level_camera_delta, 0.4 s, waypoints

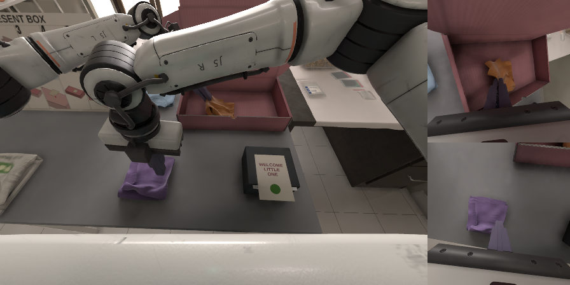R -137 363 170, -9 100 0, 100 9 -4, 0. L -23 349 439, 52 85 4, 85 -52 -7, 3. Base. Head 0 55. Camera 1221, 0 82 57, 100 0 0

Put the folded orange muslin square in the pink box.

R500500500500500500501 L475522502499500497503 B500500500
